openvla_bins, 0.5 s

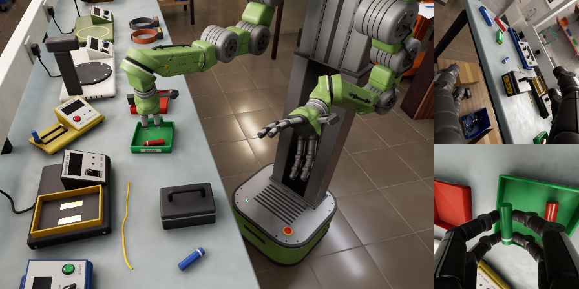R -208 -79 991, -7 46 88, 18 88 -45, 13, tips 18 -15 146, 18 14 146, -18 15 146, -18 -14 146. L 164 26 768, -59 71 -39, -61 -71 -36, 126, tips 18 74 147, 18 -74 147, -18 -74 147, -18 74 147. Camera 664, 1 -75 -67

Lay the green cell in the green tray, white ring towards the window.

127 138 136 127 129 131 0 128 128 128 128 128 128 128 128 128 128 128 128 128 128 128 128 128 128 255 128 128 128 128 128 128 128 128 128 128 128 128
